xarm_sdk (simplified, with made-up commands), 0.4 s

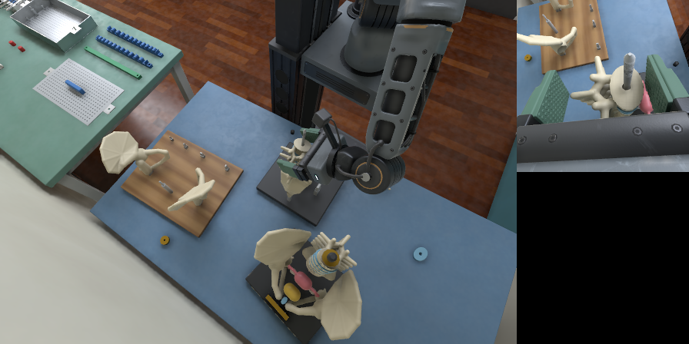R 103 -426 338, -87 -5 -49, -6 100 0, 86. Base. Camera 248 -677 868, -31 27 -91, 77 63 -7
arm.set_servo_cartesian([102.5, -426.5, 338.5, 179.5, -60.8, -175.9])
arm.set_gripper_position(774)
base.move(0.0, 0.0, 0.0)

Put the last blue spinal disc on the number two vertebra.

arm.set_servo_cartesian([143.6, -422.8, 359.7, 179.6, -60.8, -176.0])
base.move(0.1, 0.0, 0.0)
